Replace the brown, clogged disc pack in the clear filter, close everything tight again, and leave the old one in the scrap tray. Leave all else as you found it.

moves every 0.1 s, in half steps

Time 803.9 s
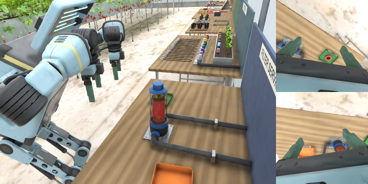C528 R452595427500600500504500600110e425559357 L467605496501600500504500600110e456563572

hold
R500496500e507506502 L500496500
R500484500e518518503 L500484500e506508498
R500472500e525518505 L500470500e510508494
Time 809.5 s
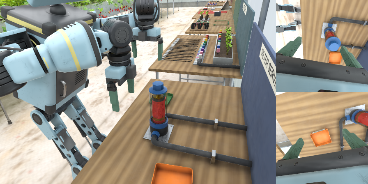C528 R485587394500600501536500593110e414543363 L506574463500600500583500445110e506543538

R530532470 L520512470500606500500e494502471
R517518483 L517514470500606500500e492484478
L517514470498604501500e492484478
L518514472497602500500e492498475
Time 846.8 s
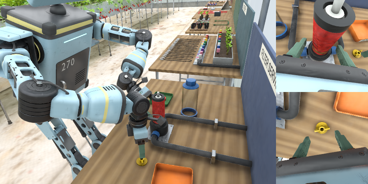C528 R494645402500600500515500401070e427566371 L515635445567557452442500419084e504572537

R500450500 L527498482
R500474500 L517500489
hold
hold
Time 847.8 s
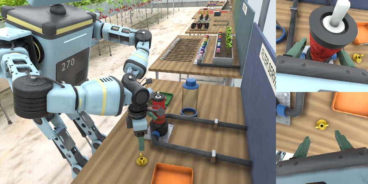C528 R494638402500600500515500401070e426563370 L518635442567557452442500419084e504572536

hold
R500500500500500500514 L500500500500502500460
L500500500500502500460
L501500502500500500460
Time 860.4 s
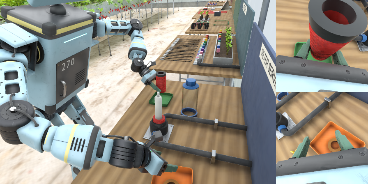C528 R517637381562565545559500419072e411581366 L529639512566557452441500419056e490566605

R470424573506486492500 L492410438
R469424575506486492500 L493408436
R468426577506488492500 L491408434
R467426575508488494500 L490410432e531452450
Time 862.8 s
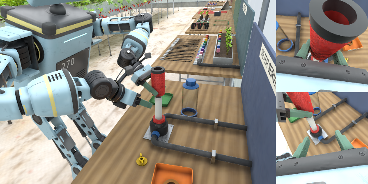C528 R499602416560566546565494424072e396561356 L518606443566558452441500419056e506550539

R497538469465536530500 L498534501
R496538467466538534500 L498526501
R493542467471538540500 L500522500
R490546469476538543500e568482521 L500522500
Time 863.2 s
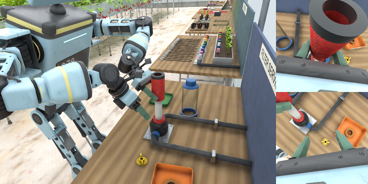C528 R498611409547587513545489411072e405557359 L518612443566558452441500419056e506554538

R487554472482536547500e569486526 L500522500
R484560474489534549500 L500524500
R485572479497532549500 L500534500
R483590480503530547500 L498554501
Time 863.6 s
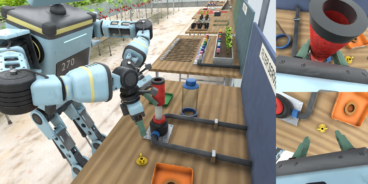C528 R495626403514599498525495403072e420556365 L518619443566558452441500419056e506558537

R488598486506522535500 L500562500
R492598494507514520500 L502564499
R495578497503506510500 L500562500
R499552498500502503500 L500556500
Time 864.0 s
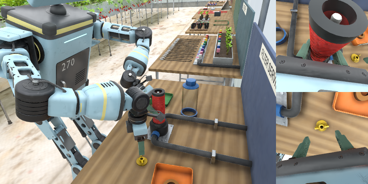C528 R494644402499600500516501401072e426566370 L518633442566557452441500419056e505568536

R500526500 L500542500e494522492
L498528501e496512493
L498514501
hold
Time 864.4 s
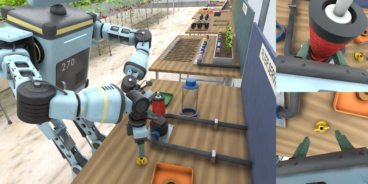C528 R493646402500600500516500401072e426568370 L518638443566557452441500419056e504571534

hold
hold
L500502500500500500518
hold
hold
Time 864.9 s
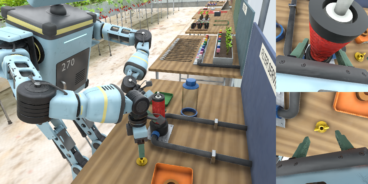C528 R493646402500600500516500401072e426568370 L518639443566557452441500419074e504571534

L500500500
R503506500 L495500504
R503520500e505502506 L483500511
R503538500 L468500524
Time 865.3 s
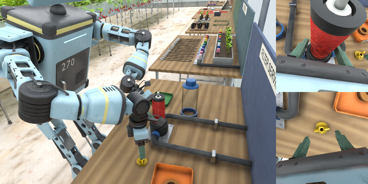C528 R494649402500600500516500401072e427568371 L515638444566557452441500419074e504571535

R503558500500502500500 L447500540
R501568502 L439502546
R501554502 L452498536
R502534499 L471498522
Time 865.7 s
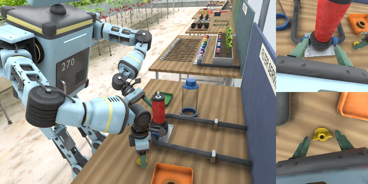C528 R494661402499600500515500401072e429574374 L505638453566557452441500419074e504573539

L486500509
hold
R500500500
hold
R500500500500500500474 L500500500500500500497
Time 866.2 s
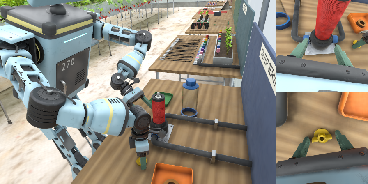C528 R494663402500600500515500401072e429575375 L504638453566557452441500419074e504574539

hold
hold
hold
hold
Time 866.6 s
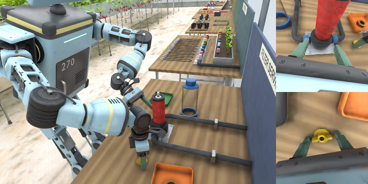C528 R495662402500600500515500401063e429575375 L504638453566557452441500419071e504574539

hold
hold
hold
R500500500500500500492 L501498504498498504500
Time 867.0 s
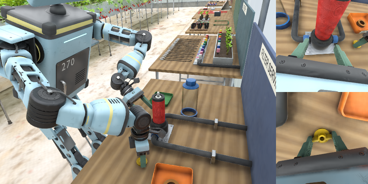C528 R495662402500600500515500401053e429575375 L504638453566558452441500419071e504574539

L506492513496490511500
R500494500 L513480528491478523500
R500478500 L524466547483464538500
R501454502 L532456562477452548500e512476579
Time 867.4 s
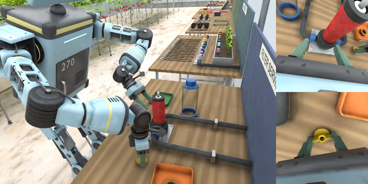C528 R495659402500600500515500401053e429574374 L507633461561567459461481410071e506572548

R502426506500496500500 L534452568479444552500
R504404507500490500500 L532450569480442551500
R505392512500484500500 L532452569482438550500
R506388513501480502500 L532450569483436548500
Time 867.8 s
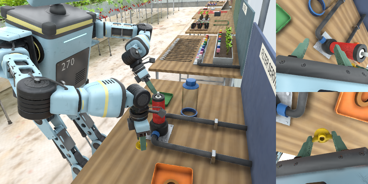C528 R495638404500600500524500403053e427565371 L515622476548583472515461409071e506567565

R507386515501480502500e503442495 L532450569485434544500
R508386519501476502500e507442499 L532450569488432542500
R511388525500464500500e514446507 L532450569492428541500
R517396535500448500500 L533448567494424539500
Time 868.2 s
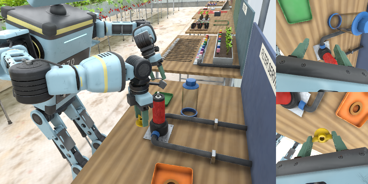C528 R497614408500600500546500411053e429553371 L522611491531594485569467435071e505563576

R526410549500428500500 L536448561494418539500e495472525
R530430561501412502500 L538454551494412536500e499476511
R531448565501404502500 L541460536496408529500e503482495
R531468565500402500500 L542470519498404525500e506488479
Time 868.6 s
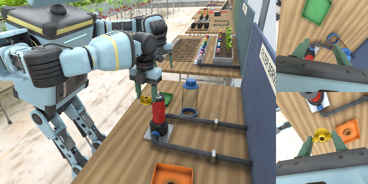C528 R503600422499600500591501458053e437546378 L530601501512599495599488496071e504558579

R534478565500402500500 L544472502498402520500e510488465
R534490565500402500500 L545480491500402516500e511490457
R533500567500402500500 L547490478502402512500e512494446
R531500565502402499500 L548492467501402507500e511492436
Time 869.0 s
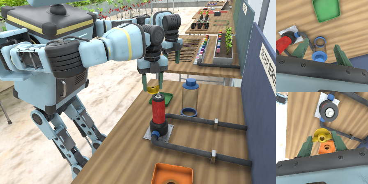C528 R510597436499600500595501530053e446545389 L540597498502600499577499564071e507556570

R530504564502402499500 L546500456501402504500e509496430
R529502556502412499500 L548502449501400502500e505494422
R520504543500436500500 L550508442502400499500
R513502525500462500500 L551508439500402497500
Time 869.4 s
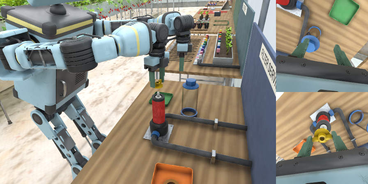C528 R516598447499600500564501577053e453546400 L551598487499600500512500599071e508555553

R505502509500482500500 L546510437500406497500
R501500502 L542508444500416497500
L532506460500436497500
L521504475500460497500
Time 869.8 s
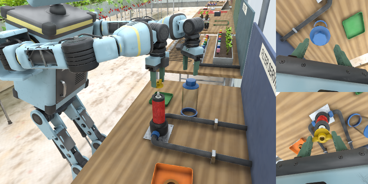C528 R516598448499600500561501580053e454546402 L559600477499600500458500591071e505554533

L512500490500482497500
L505500496
hold
hold
R499510498 L501516502500500500500
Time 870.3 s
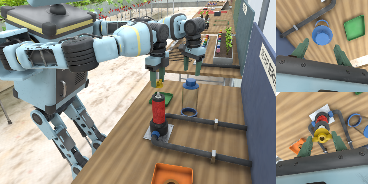C528 R516598448499600500561501580053e454546402 L560600476500600500454500589071e504553529

R499522498 L500532503
R499534498 L500550503
R500536500 L500556500
R500530500 L500550500
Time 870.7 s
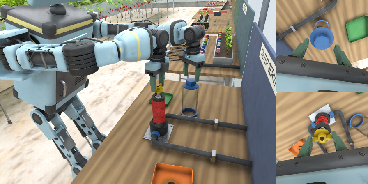C528 R516605448499600500561501579053e454549401 L560609476500600500453500589071e504558530

R500524500 L500536500
R500520500 L500518500
R500518500500508500500
R500510500500546500500 L500500500
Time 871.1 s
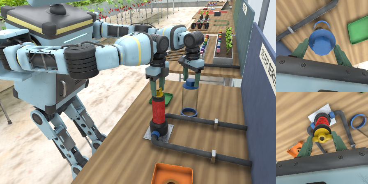C528 R516609448500600500562500578053e454552401 L560614476500600500454500589071e504561530

R500506500500588500500
R500506500500608500500
R499506498500606500500
R499506498500568500500
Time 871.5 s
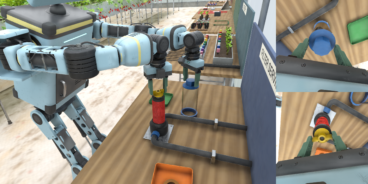C528 R516609448500600500598500519053e454552401 L560614476500600500454500589071e504561530

hold
hold
hold
R497506500498500501519 L500500500500500500465
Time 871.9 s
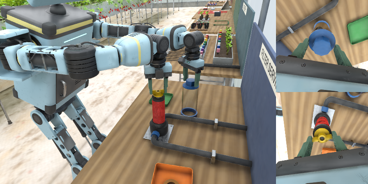C528 R516609448500600500600500508053e454552401 L560614476500600500454500589071e504561530

hold
hold
hold
hold
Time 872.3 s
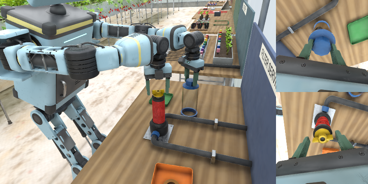C528 R516610448499600500600501508072e454552401 L560614476500600500454500589048e504561530

R500498500
R501496486 L499492498
R502492465 L499478498e503482500
R488492458502498499500 L502460499e503472500
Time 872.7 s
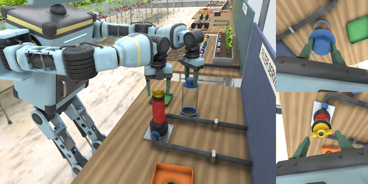C528 R516609443499600500600501508072e453552399 L560611476500600500454500589048e504559530

R463496471502492499500 L500446500500498500500
R447500484500488500500 L496440498500494500500
R444500490498488501500 L497436497500488500500
R450502503498488501500 L495438497500482500500
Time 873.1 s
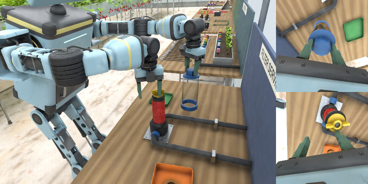C528 R505608439500600500599500516072e447551389 L559598476500600500448500585048e504553530

R458502528500488500500 L492440494500476500500
R475502548500488500500 L492444494500472500500
R495500556500488500500 L492448494500468500500
R518500553501488502500 L490452495500466500500
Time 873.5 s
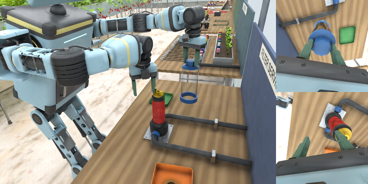C528 R501609449500600500597500525072e448551391 L557587474500600500430500572048e503547528

R540502532501488502500 L489456493500466500500
R550502500500488500500 L491462492500468500500
R549502472500486500500 L494468492500474500500
R537502448500488500500 L496480495500484500500
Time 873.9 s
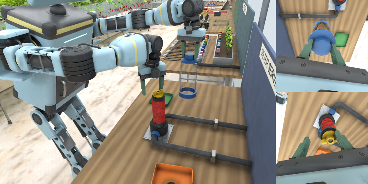C528 R511609448499600500594501535072e452552397 L555579473500600500417500555048e502543526

R517502436500488500500 L499490498
R492500438500488500500e474492459 L500498500500498500500
R467500455499488498500
R455500483499488498500
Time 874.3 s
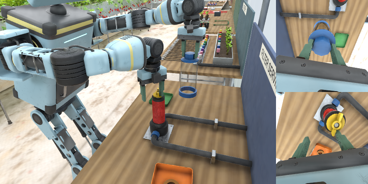C528 R508609437500600500590500543072e447551390 L555578473500600500416500553048e502542526

R451500513500488500500
R460500539500488500500
R478500555500488500500
R504500554501488502500
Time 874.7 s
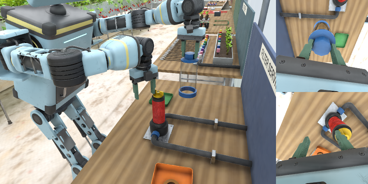C528 R501609445500600500586500551072e446551388 L555578473500600500416500554048e502542526

R529502541501488502500
R547502515500486500500
R555502488500486500500
R549500462500488500500
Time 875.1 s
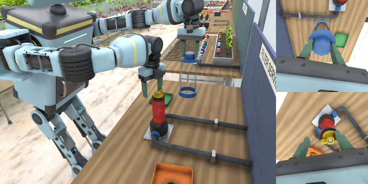C528 R511610446499600500581501559072e451552396 L555578473500600500416500554048e502542526

R532502442500488500500
R508502438500488500500
R482502447499490498500
R460500471499488498500
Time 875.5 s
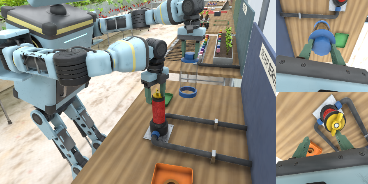C528 R511610435500600500575500566072e449552392 L555579473500600500416500554048e502542526

R448500497500488500500
R451500526500488500500
R466500547500488500500
R490500553500488500500
